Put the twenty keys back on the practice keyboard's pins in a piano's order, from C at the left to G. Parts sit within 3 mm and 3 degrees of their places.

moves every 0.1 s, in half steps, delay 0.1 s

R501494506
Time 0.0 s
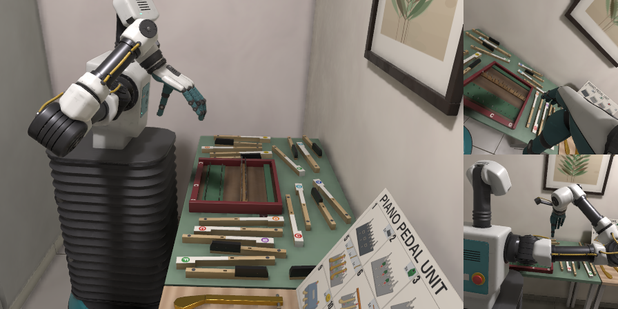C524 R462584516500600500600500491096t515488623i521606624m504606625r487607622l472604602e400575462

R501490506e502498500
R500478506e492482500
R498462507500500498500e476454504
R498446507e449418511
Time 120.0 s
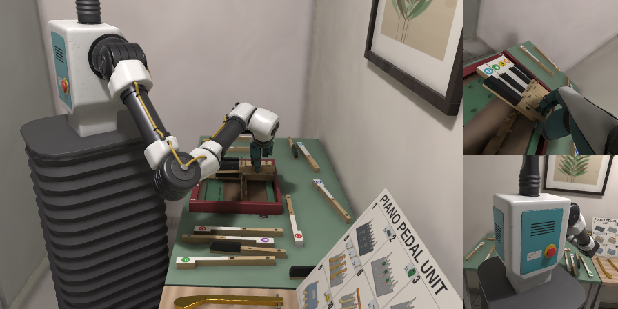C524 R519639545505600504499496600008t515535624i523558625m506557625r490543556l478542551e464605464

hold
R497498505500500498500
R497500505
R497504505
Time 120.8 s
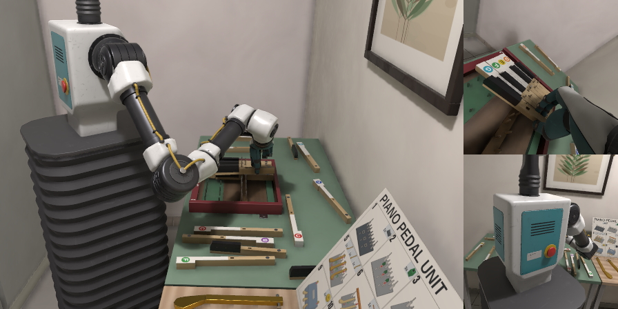C524 R519641545506600504499496600008t515535624i523558625m506557625r490543556l478542551e463607466

R498510500500500494500
R496508501500500492500
R494508501500500490500
R497506503500500492500
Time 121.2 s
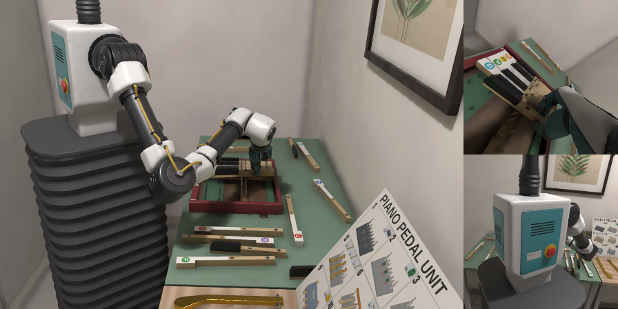C524 R519643545510599504499496600008t515535624i523557625m506557625r490543556l478542551e461609466

R497504503
R499504502499500494500
R497504503499500494500
hold
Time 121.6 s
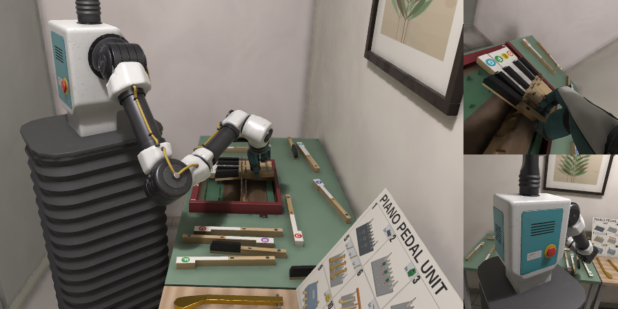C524 R519645545514599503499497600008t515535624i523557625m506557625r490543556l478542551e458610466

R498500500
R500498500500500498500
hold
R499496502
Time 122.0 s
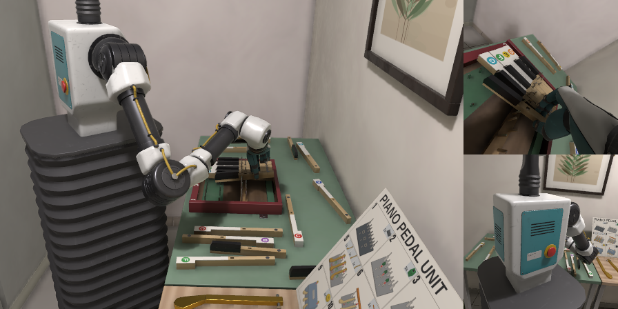C524 R519645545516599503499497600008t515535624i523557625m506557625r490543556l478542551e457611466

hold
hold
Rt500507498i500497499m500496498
Rt501500500i500500501m500499500
R499498502t500498500i500502500m500502500
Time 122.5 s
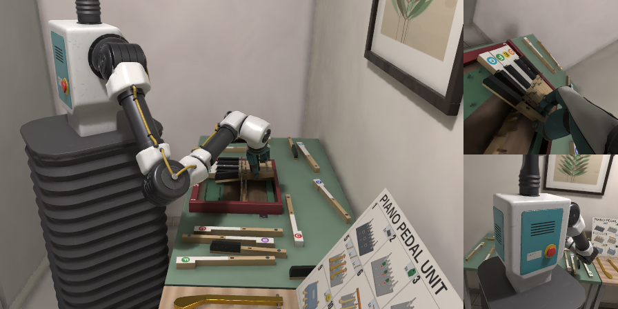C524 R519645545516599503499497600008t515534624i524558625m506557625r490543556l478542551e457611466

Rt500497500i500503500m500503500
hold
Rm500503500r500500501
Rr500499502l500498504
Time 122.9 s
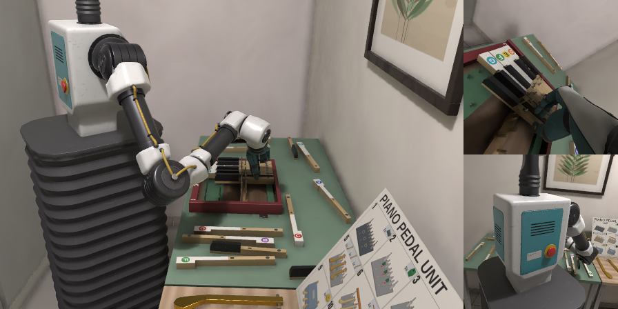C524 R519645545516599503499497600014t515531625i524561625m506560626r490543556l478542551e457611466

Rm500502500r500498506l500499503
Ri500501500r500499504l501498506
Rr500497504l501499504
R499490502r500498504l501499504
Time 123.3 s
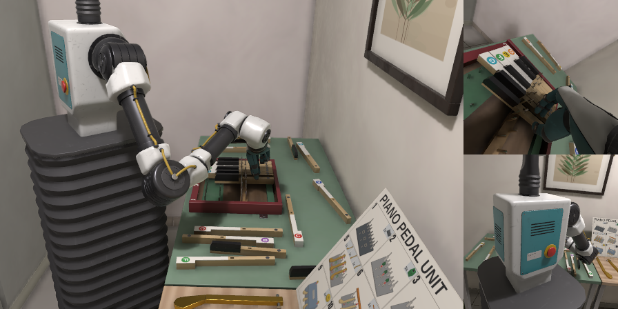C524 R519645545516599503499497600016t515531624i524562625m506562626r490541561l479539556e457611466

R499478502
R504462499500502500500t500499500i500502500m500502500
R511450495500506502500r500501502
R532454486501520504500t500499500
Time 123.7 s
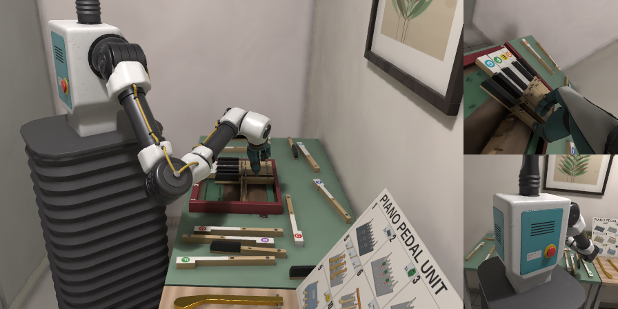C524 R519641545516599503500497600018t515530624i524563625m506563626r490539564l479539559e459609465

R557472473501538504500
R584490458501554506500
R605496449501566506500
R615496442504572507500
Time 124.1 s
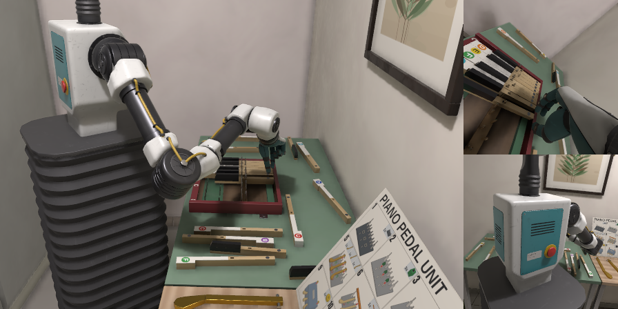C524 R531636539512599500526496596019t515530624i524564625m506564626r490540566l479539559e464601460

R619498441504576507500
R619498439503578505500
R619498439505578505500
R618502437505576505500
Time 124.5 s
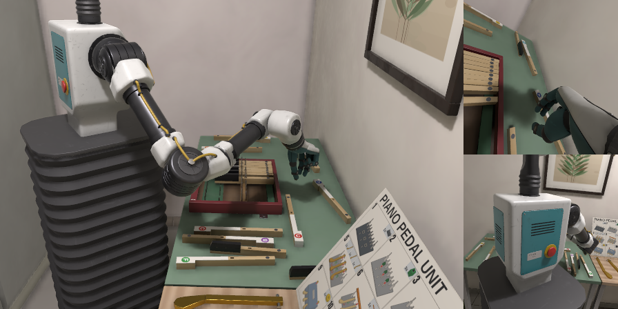C524 R554636527507600498569497572019t515530624i524564625m506564626r490540566l479539559e469602464

R615510440507574502500
R600528448504566501500t500504499i500499500m500498499
R577548460504552501500t500508498i500497499m500496498r500500498l500501499
R549552475502534500500t500503500i500499500m500499500r499500500l500500501
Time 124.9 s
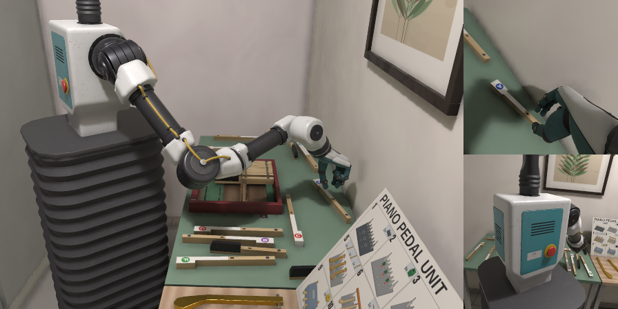C524 R575640516503600501594496533017t515532624i524563625m506563625r490540566l479539559e476606478

R524540488500518500500t500504499i500498500m500498500r500500499l500500499
R505522497498508499500t501506498i499497499m500497499r500500497l500500497
Rt500496501i500500501m500500501r500500501l500500501
Ri500501501m500502501l500500502
